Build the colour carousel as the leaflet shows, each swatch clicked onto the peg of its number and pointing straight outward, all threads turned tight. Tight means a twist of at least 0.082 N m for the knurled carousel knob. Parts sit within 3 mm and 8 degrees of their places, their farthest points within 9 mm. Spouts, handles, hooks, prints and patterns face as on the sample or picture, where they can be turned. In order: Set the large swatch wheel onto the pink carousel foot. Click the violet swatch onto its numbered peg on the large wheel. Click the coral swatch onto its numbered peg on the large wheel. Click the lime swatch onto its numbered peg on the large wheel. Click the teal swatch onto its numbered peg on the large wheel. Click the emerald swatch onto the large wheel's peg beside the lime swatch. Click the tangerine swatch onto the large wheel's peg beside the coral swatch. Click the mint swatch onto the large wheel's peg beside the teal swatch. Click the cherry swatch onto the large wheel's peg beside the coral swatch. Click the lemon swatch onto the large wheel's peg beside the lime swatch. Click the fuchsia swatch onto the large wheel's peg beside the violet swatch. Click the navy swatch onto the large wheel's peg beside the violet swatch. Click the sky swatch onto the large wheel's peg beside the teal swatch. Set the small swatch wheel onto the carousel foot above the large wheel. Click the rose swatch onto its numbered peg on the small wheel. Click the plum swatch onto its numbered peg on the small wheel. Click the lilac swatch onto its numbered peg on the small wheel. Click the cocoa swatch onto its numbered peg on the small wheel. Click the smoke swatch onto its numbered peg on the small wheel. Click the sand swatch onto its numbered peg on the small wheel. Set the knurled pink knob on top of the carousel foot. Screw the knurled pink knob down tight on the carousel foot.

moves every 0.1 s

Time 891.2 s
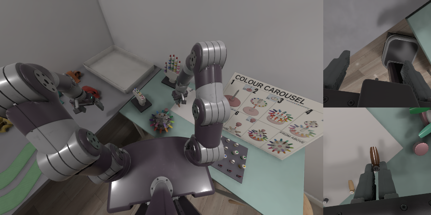C560 R531670359500600501406501466011e535551324 L399642328500600500599500514094e431541284

R475492482500451500500
R476492480499451500500
R477492478499450500500
R478492477500450501500
R480492476500451501500
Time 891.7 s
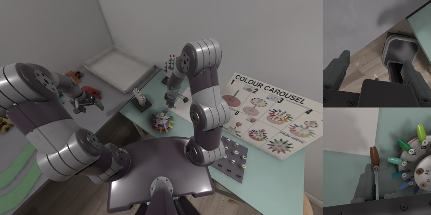C560 R516666348500600501480501402011e528546316 L399642328500600500599500514094e431541284

R481492474499450500500
R482492474499451500500
R483493474500452500500
R486495475500455500500
R491499481499467501500
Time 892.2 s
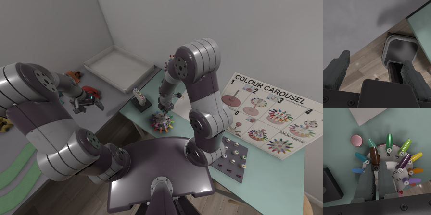C559 R507662335501600501559500419011e523542307 L399642328500600500599500514094e431541284

R495503488499480501500
R498503495500491500500
hold
R501499499500500500500
hold
hold
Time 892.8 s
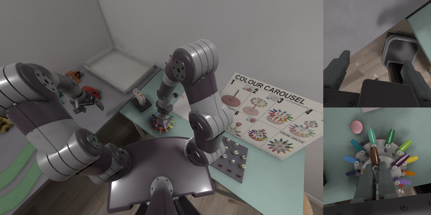C559 R505663331500600500578500437011e521542306 L399642328500600500599500514094e431541284

hold
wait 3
R502500499
hold
R501499500
hold
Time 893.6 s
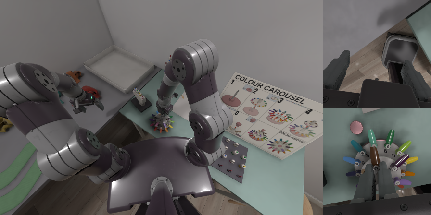C559 R505663331500600500578500437011e521542306 L399642328500600500599500514094e431541284

hold
R501503498500497501500
R501507497500494501500
R502507498
R501506499
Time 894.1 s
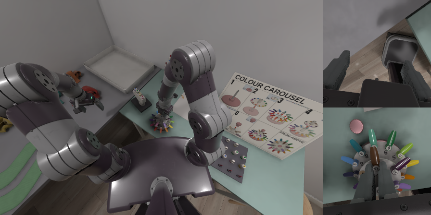C559 R505666331500600500581500441011e521543308 L399642328500600500599500514094e431541284

R501506499
R501505499
R501504499
R501503499
hold
hold
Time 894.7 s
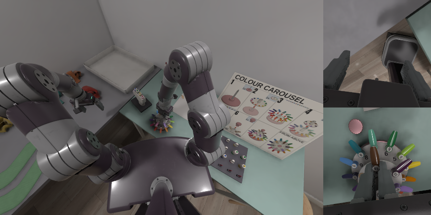C559 R505668331499600500581501442011e520545310 L399642328500600500599500514094e431541284

R501501499500498499500
R501499500500497499510
R501499500500498500508
hold
hold
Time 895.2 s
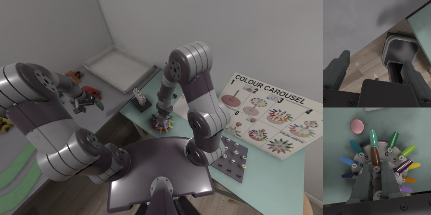C559 R505668331500600500583500444019e520545309 L399642328500600500599500514094e431541284

R501497499
R502487501
R507479506500501500500
R519487519500504500500
R531501534500507500504
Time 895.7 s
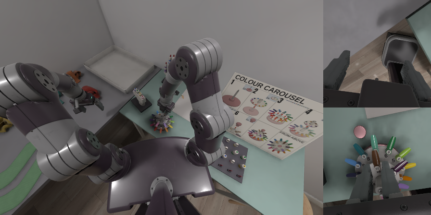C559 R507662334500600500582500443019e525542308 L399642328500600500599500514094e431541284

R539510544500508500500
R542512549500508500500
R544513550501509499500
R543512548501509499500
R543512548501509499500
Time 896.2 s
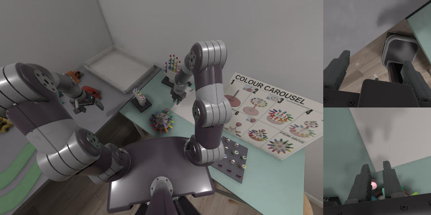C560 R530668361499600499571500430023e536551324 L399642328500600500599500514094e431541284

R544512549501509499500
R543512549501509499500
R543513550501509499500
R543513549502509499500
R540513545502508500500
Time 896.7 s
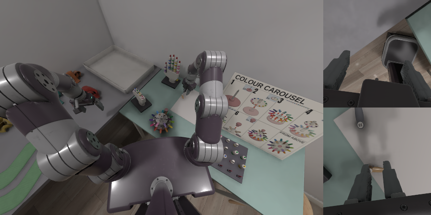C560 R552675388500600499558500419023e550568338 L399642328500600500599500514094e431541283

R530512533501506500500
R519511520501504499500
R509507509
R502502502
hold
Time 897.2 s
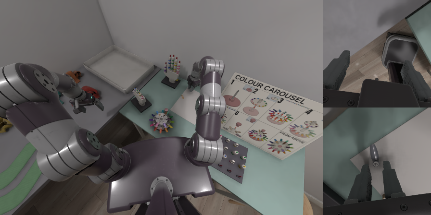C560 R561680398500600500553500415023e555579343 L399642328500600500599500514094e431541283

hold
hold
hold
hold
R499499499
hold
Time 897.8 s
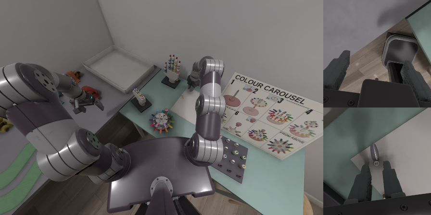C560 R561680398500600500553500415023e555579343 L399642328500600500599500514094e431541284

hold
hold
R500504499
R500508499500499500500
R500509499
R500507499500499500500
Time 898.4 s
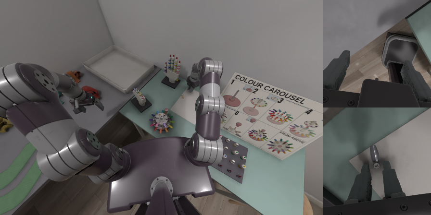C560 R561683398500600500554500416023e555582344 L399642328500600500599500514094e431541284

R500504499
R500501499
hold
R500499499500500500477
hold
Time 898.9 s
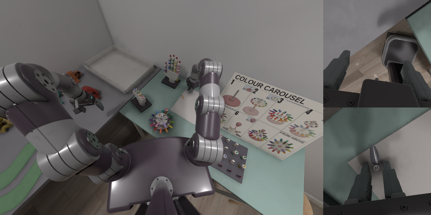C560 R561685398500600500554500416012e555583344 L399642328500600500599500514094e431541284

hold
hold
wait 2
R497490498501502500500
R492483496501508500500
R480485490500521500500
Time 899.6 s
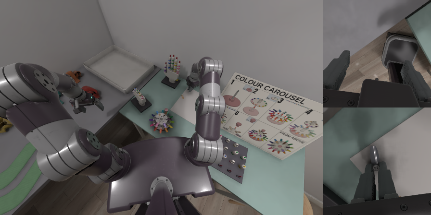C560 R559681398500600501550501413011e553579343 L399642328500600500599500514094e431541283

R467490485499535500500
R458493482499544501500
R454493479499548501500
R453492477499550501500
R454492476499550501500
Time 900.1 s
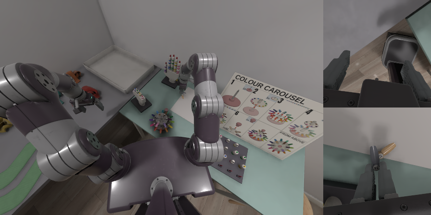C560 R538677388500600500472501404011e541569338 L399642328500600500599500514094e431541284

R456492475500549501500
R456492474500549500500
R457491473499550501500
R458491472499549501500
R460491470499549501500
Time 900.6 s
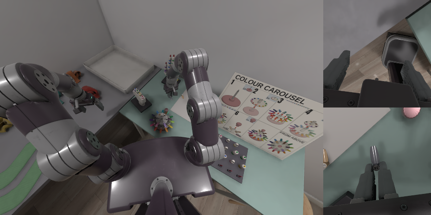C560 R514672374501600501407501464011e527561331 L399642328500600500599500514094e431541284

R461490467499550501500
R464489465499550501500
R466488462499550501500
R471488459500549501500
R476487457500549501500
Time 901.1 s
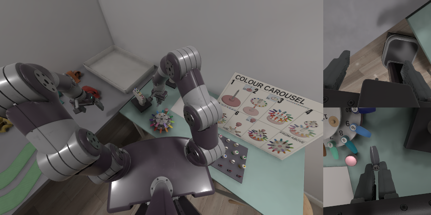C560 R496667355500600501416500554011e517552318 L399642328500600500599500514094e431541284

R484486454499549501500
R491486452499550501500
R500488453499549501500
R508493455499545500500
R510503467499534500500
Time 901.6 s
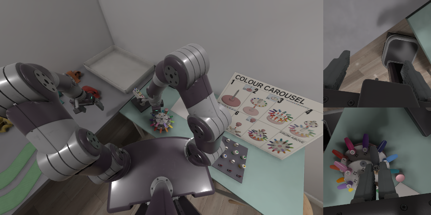C559 R492660331500600501490499599011e517543303 L399642328500600500599500514094e431541284

R507511481499520500500
R504509492499509500500
hold
hold
hold
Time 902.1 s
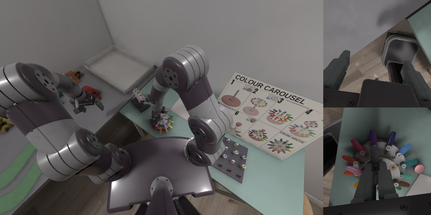C560 R494664326500600500509500600011e516543302 L399642328500600500599500514094e431541284

hold
hold
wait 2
R502499499
hold
hold
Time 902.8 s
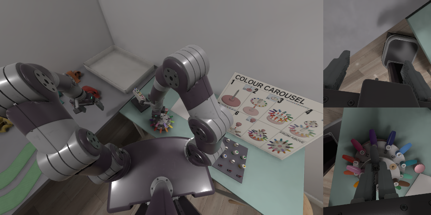C559 R495664326500600500508500600011e516543303 L399642328500600500599500514094e431541284

hold
R502503499
R503506499
R503507499
R501506499
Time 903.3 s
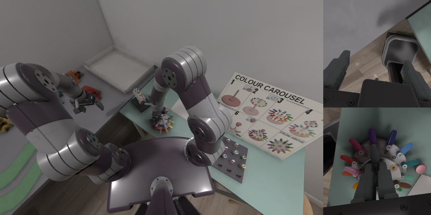C559 R495666326500600500508500600011e515545304 L399642328500600500599500514094e431541284

R501506499
R501505499
R501503499
R501503499
hold
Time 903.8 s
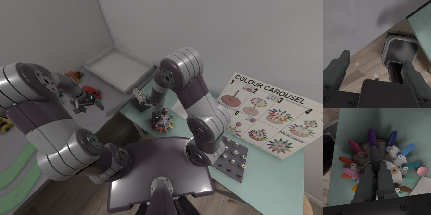C559 R495668326500600500508500600011e514546305 L399642328500600500599500514094e431541284

hold
R501501499
R501499499500500500510
R501499499500500501508
hold
hold
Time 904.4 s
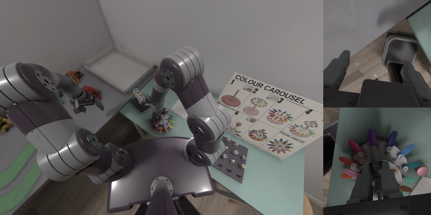C559 R495668326500600500508500600019e514546305 L399642328500600500599500514094e431541284

R501498499
R501492499
R502484498
R502470498
R504460500500501500504
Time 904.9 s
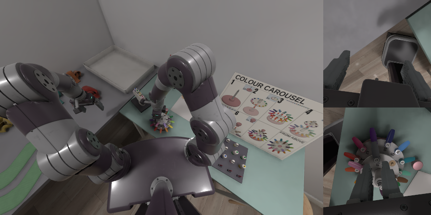C559 R495658326499600500509500600019e518541300 L399642328500600500599500514094e431541284

R515468504500506499500
R527485510500512499500
R539502518500518500500
R547513525500522500500
R549519530500524500500
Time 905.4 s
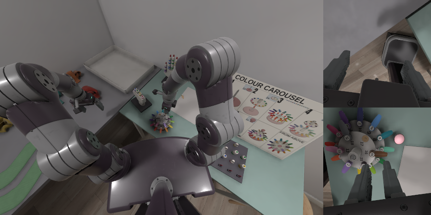C559 R513656335499600500537500593023e528538301 L399642328500600500599500514094e431541284

R548520534500525499500
R544520537500525499500
R541520541501525499500
R536520545501525499500
R532520548501524499500
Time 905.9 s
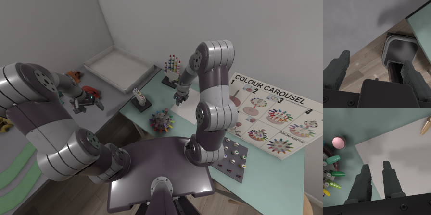C559 R533667357499600499574501567023e538548319 L399642328500600500599500514094e431541284

R527519550501524499500
R522519553501525499500
R517519553501524499500
R513519550501522499500
R508515537501516499500
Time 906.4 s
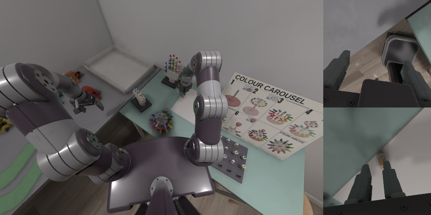C560 R542678384500600499595501531023e544566336 L399642328500600500599500514094e431541283

R504512521502509500500
R502506509502504500500
hold
R501499500
hold
hold
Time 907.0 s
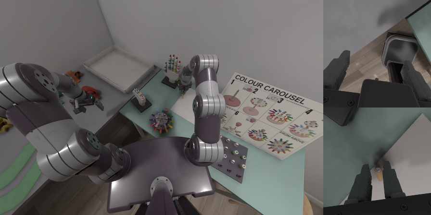C560 R543680388500600500597500525023e544572339 L399642328500600500599500514094e431541284

R500504500
R500508500
R500510499
R500509499
R500505499
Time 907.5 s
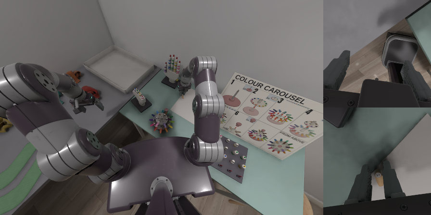C560 R543684388500600500597500525023e544574341 L399642328500600500599500514094e431541284

hold
hold
R500499499500501500477
hold
R500499499500500500500
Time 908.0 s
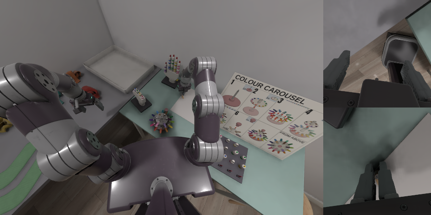C560 R543685388500600500597500524011e544575341 L399642328500600500599500514094e431541284

hold
hold
hold
R502490498500498500500
R503482494500493500500
R505482483500480500500
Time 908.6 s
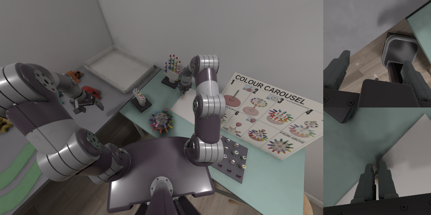C560 R544680387500600500594500533011e545572339 L399642328500600500599500514094e431541283

R506486473500467500500
R503487466500459500500
R497486462499454500500
R490487462499452500500
R484488464499452500500
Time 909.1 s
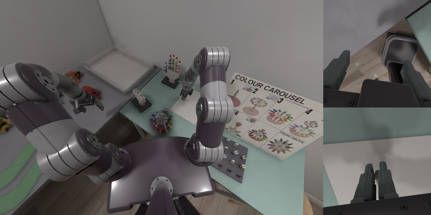C560 R542673369500600501541499591011e544558330 L399642328500600500599500514094e431541284

R479489466499453500500
R475489467500453500500
R473490469500452500500
R471491471499452500500
R469492472499452500500
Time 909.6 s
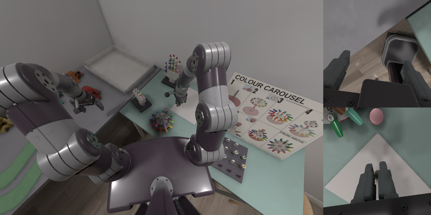C559 R529668352500600501456500590011e536549319 L399642328500600500599500514094e431541284

R468492473499452500500
R467492474499452500500
R467492475499452501500
R466493476499452501500
R466493477499452501500
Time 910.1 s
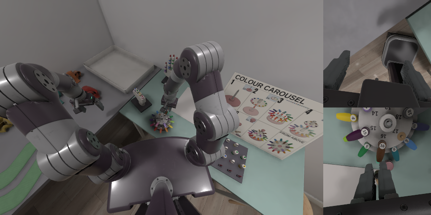C559 R511664339501600500402500521011e527545310 L399642328500600500599500514094e431541284

R466494479500454500500
R468496480500457501500
R476500485499468501500e486500496
R486503492499481501500e489501502 Le499499501
R494503497500492500500
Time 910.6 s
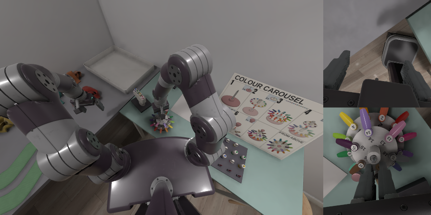C559 R499664332500600500406500465011e519544306 L399643328500600500599500514094e431542285

R499501498
hold
R501499499500500501500
R501499499
R501499499500500500500
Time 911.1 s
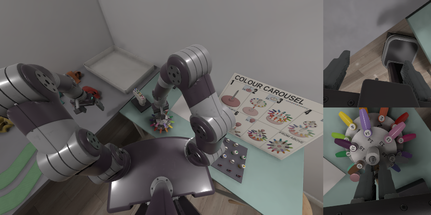C559 R499665332500600500407500463011e518545306 L399643328500600500599500514094e431542284

hold
hold
R501503498500501500500
R501506497500502500500
R501506498
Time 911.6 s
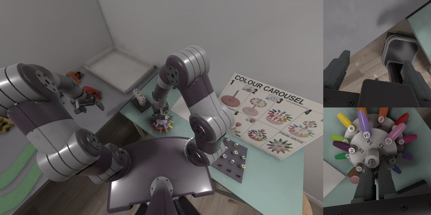C559 R499666331500600500407500465011e518545306 L399643328500600500599500514094e431542284

R501506499
R501506499
R501505499
R501503499
R501503499
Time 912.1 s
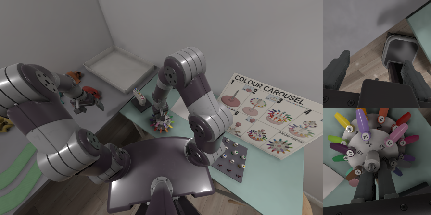C559 R499669331500600500406500465011e516547308 L399643328500600500599500514094e431542284

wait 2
R501501499
R501499499500500500510
R501499499500500500508
hold
R501499499
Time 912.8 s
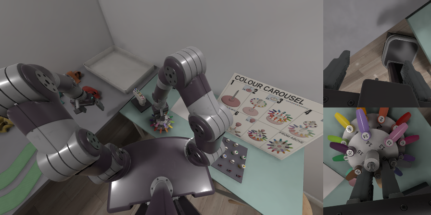C559 R499669331500600500406500465019e517547308 L399643328500600500599500514094e431542284

R501497500
R501487501500502500500
R501479506500506500500
R503486522500517500500
R507500538500529500529
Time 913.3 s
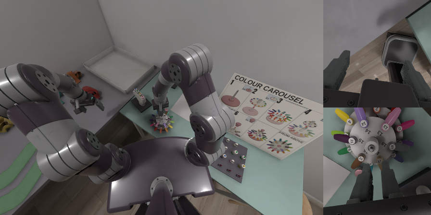C559 R499663338500600500402500482025e519545307 L399643328500600500599500514094e431542285

R518513544500537500500
R528521540500538500500
R527524522501529500500
R521523506502518500500
R511514498501508500500
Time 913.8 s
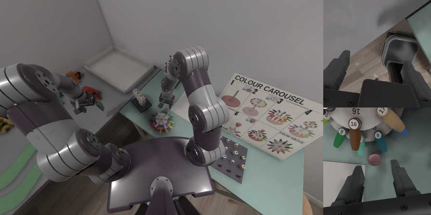C560 R509673351500600500405500531048e523554320 L399643328500600500599500514094e431542284

hold
R501500499
hold
hold
hold
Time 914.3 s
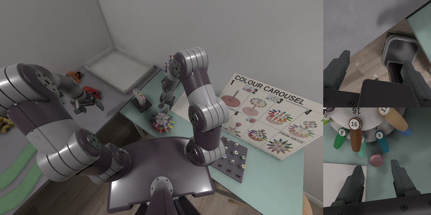C560 R510675351500600500406500533048e523555321 L399643328500600500599500514094e431542284

R501503498
R501508498
R501517499
R500522500501500500500
R501519499
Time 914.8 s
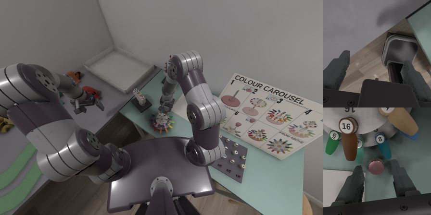C560 R510683351500600500406500533048e522559325 L399643328500600500599500514094e431542284

R501511498
R501504499
hold
hold
R500499500500500500475
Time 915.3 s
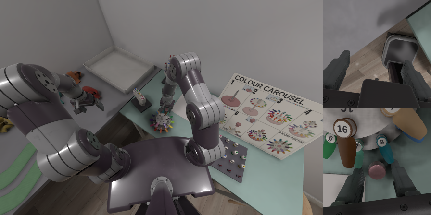C559 R511685350500600500406500533045e521562326 L399643328500600500599500514094e431542284

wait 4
R501499499500500500496
hold
hold
R501498500
R502498501
R502498502
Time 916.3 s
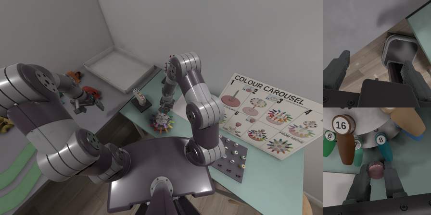C559 R511684351500600500406500533026e522562326 L399643328500600500599500514094e431542284

R502499503
R502499503
R502497501
R501489500
R501478499500499500500
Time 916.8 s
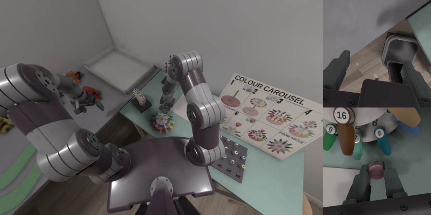C560 R511681352500600500406500533026e522560325 L399643328500600500599500514094e431542284

R502468497500495500500
R503464496500488500500
R506473493500474500500
R508483491499461500500
R507489489499454500500
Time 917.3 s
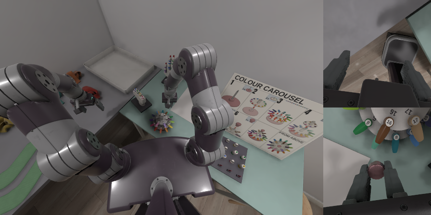C559 R513667350500600500401500488026e526550317 L399643328500600500599500514094e431542284

R506490488500451500500
R504490486500451499500
R502489485500451499500
R500489485500450500500
R498490486500451500500
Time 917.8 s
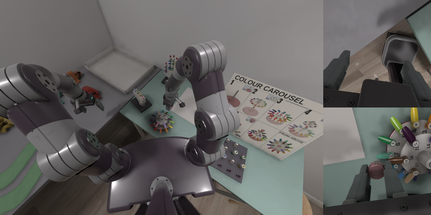C559 R514662343500600500450500413026e528544310 L399643328500600500599500514094e431542284

R496491486500451500500
R495491486500450500500
R494491486500450500500
R493492486500451500500
R493492486500451500500
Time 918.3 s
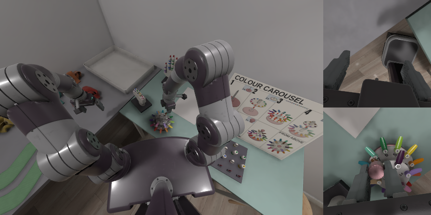C559 R511658335500600501540500408026e528540303 L399643328500600500599500514094e431542284

R492492486500451500500
R492493487500451500500
R491493487500450500500
R491493487499450500500
R490493487499451500500
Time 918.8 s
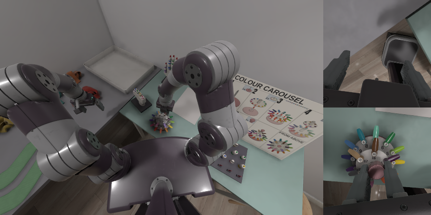C559 R506654329500600500595500469026e527538297 L399643328500600500599500514094e431542284

R490494488500452500500
R491495488500455501500
R494498491500467501500
R496500495500480500500
R499500498500491500500
